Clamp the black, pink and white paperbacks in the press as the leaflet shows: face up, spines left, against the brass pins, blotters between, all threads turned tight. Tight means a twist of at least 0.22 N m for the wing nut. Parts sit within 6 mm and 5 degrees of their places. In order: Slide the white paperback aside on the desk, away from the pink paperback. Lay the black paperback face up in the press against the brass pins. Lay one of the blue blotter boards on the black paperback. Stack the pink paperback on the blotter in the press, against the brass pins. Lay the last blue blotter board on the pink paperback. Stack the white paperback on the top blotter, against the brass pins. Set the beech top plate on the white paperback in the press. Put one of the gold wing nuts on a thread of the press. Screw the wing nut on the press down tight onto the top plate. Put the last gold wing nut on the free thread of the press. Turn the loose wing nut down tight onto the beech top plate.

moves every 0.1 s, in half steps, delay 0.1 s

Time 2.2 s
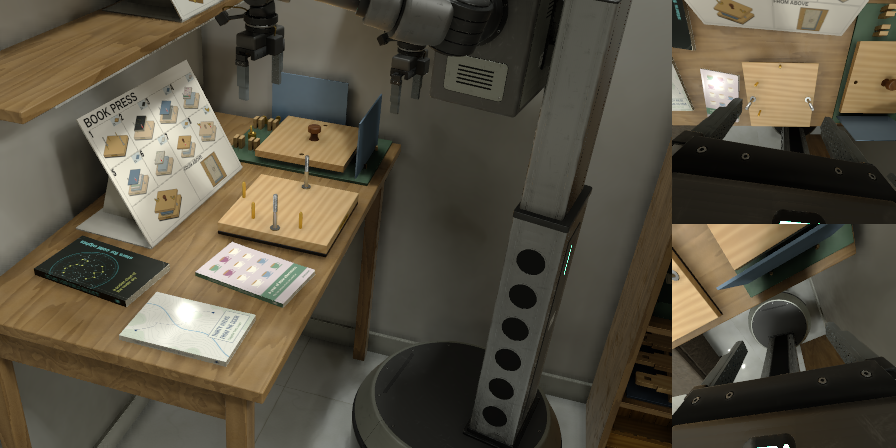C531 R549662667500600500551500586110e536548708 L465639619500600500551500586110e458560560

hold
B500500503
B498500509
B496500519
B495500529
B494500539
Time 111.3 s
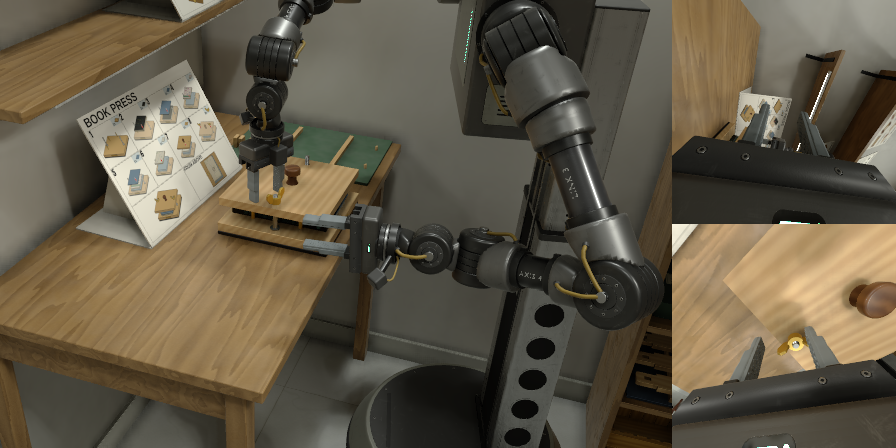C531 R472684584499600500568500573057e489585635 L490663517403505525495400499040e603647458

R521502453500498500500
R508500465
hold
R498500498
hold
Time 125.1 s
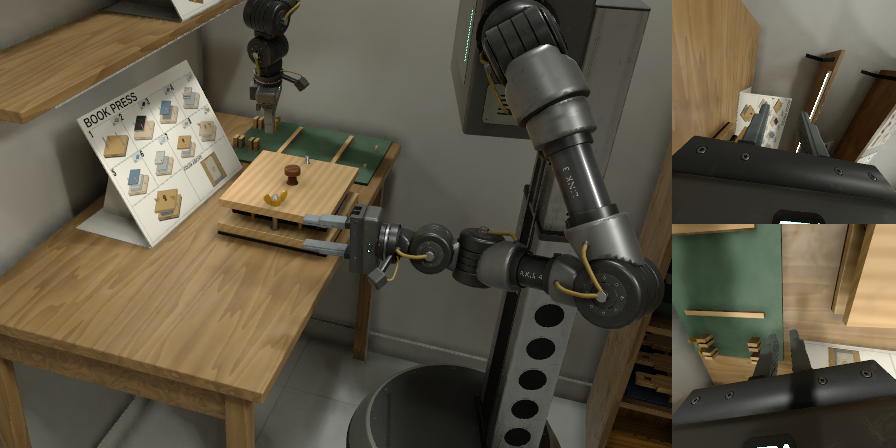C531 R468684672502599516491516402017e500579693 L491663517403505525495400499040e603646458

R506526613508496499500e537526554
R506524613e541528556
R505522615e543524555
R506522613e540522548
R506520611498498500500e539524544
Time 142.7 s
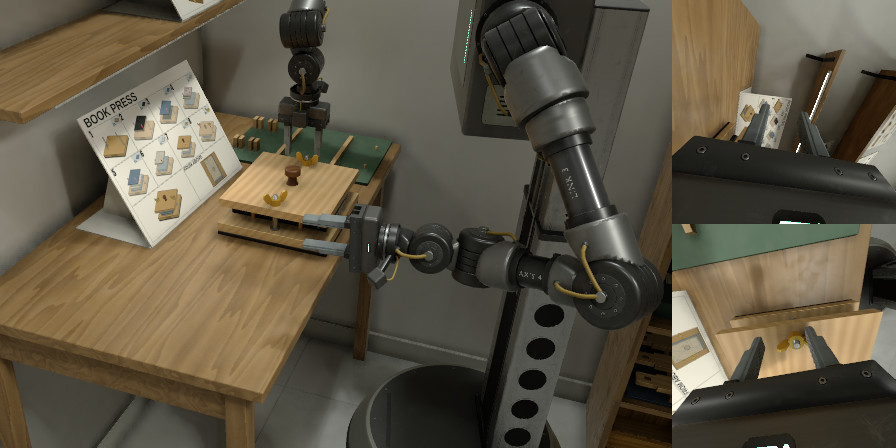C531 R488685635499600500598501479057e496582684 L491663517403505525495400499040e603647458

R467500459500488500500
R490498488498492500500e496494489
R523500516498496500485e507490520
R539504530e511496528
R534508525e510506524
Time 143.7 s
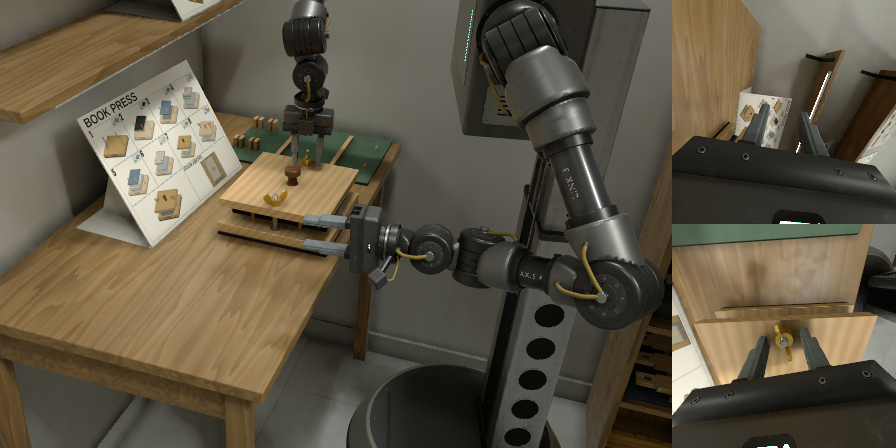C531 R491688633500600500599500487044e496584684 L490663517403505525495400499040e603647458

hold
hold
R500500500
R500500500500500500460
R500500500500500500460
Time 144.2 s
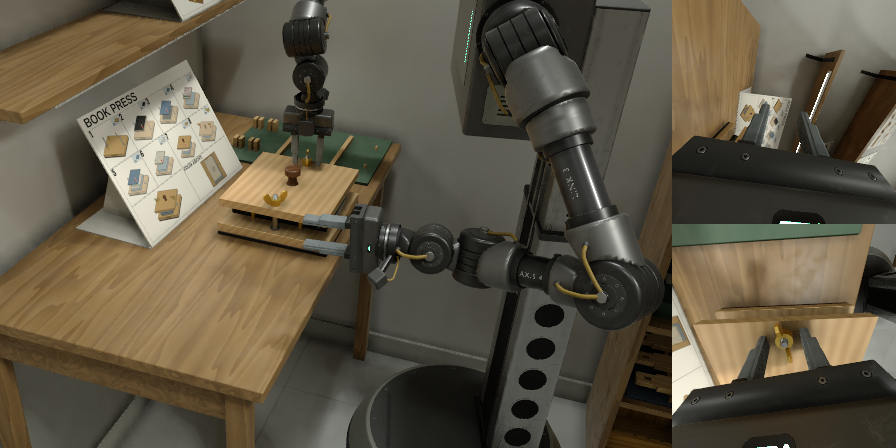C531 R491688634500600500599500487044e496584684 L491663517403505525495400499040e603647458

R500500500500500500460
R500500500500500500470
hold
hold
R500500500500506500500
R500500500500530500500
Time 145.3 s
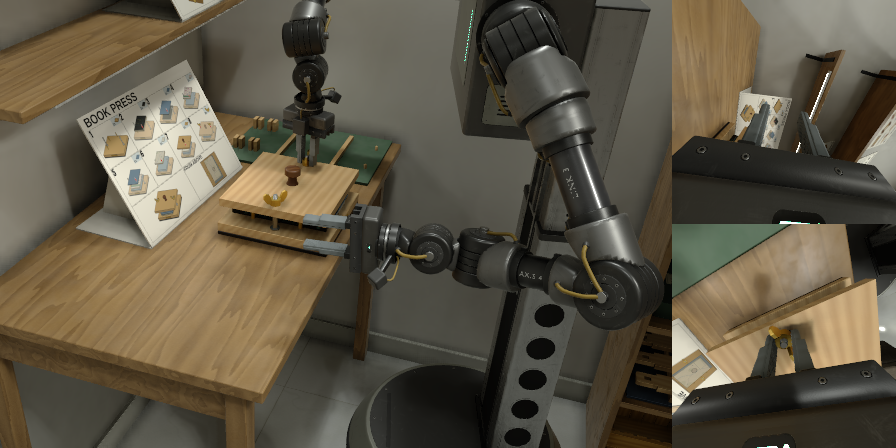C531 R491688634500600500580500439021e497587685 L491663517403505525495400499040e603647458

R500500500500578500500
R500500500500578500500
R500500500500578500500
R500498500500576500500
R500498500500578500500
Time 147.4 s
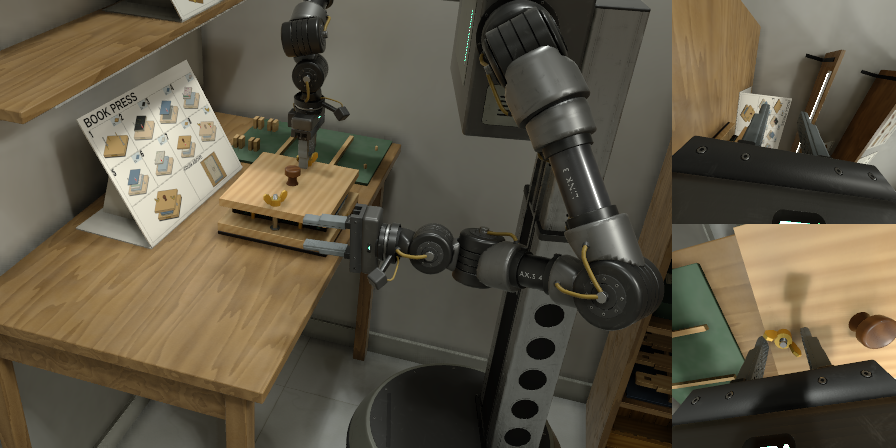C531 R491686634500600500472500404046e498590687 L491663517403505525495400499040e603647458

R513438519
R527434542
R543446565e534452567
R554460583e547446576
R559468588e555450577
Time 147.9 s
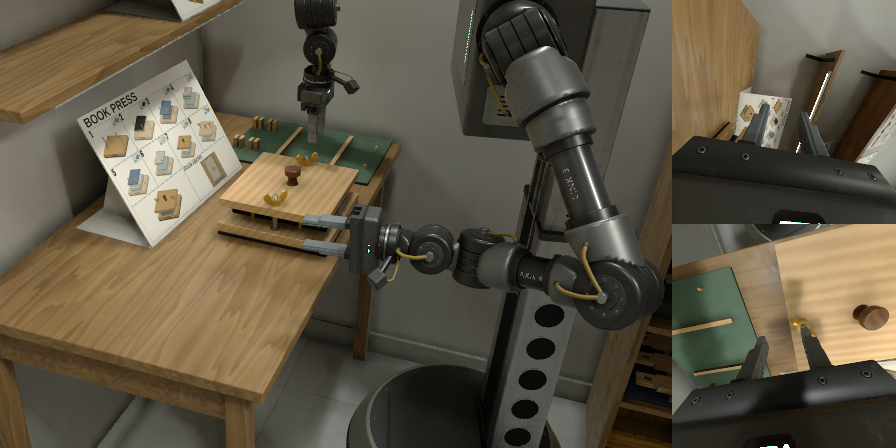C531 R498673645499600500472500404046e504578700 L491663517403504525495400499040e603647458

R551474574e556468573
R537482554e545484555
R521492532e528494534
R508496514e512494514
hold
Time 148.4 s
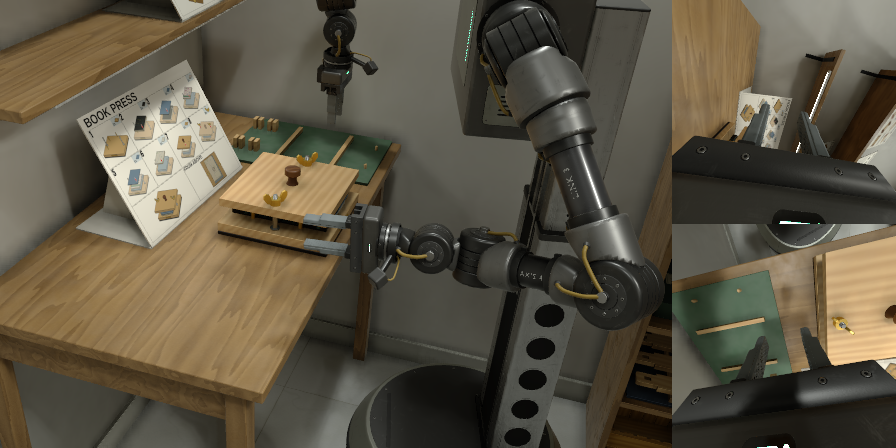C531 R507669657500600500472500404046e514574711 L491663517403505525495400499040e603647458

R500500498
hold
hold
hold
hold
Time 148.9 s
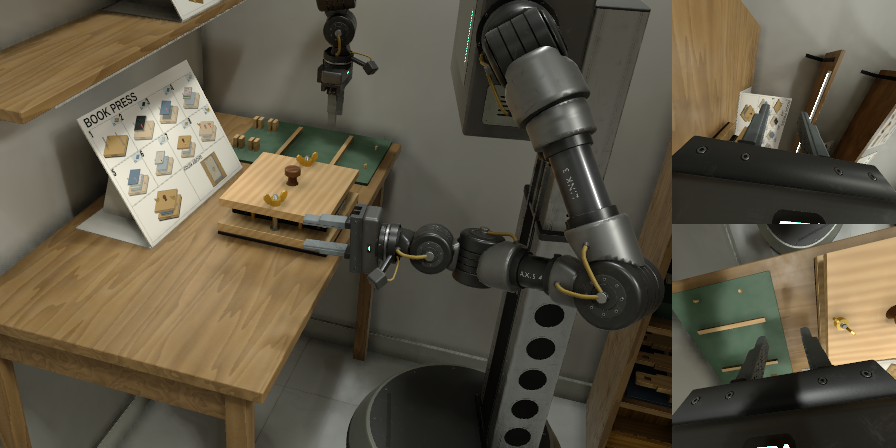C531 R507669657500600500472500404046e513573711 L491663517403505525495400499040e603647458

hold
hold
hold
hold
hold
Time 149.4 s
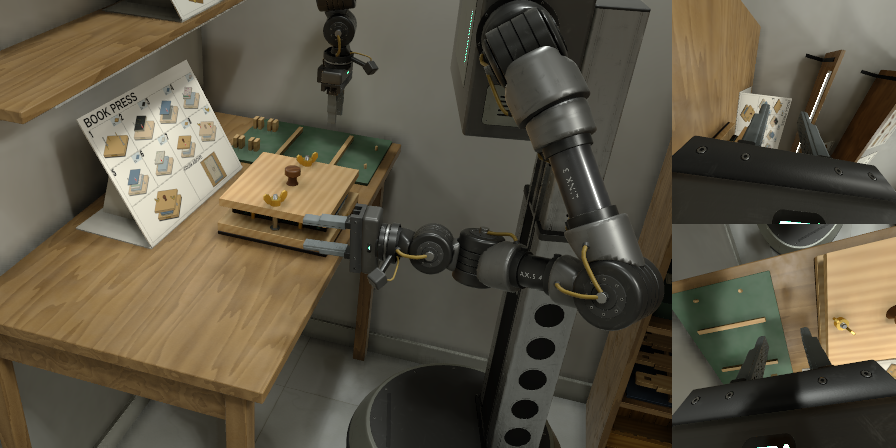C531 R507669657500600500472500404046e513573711 L491663517403505525495400499040e603647458

done
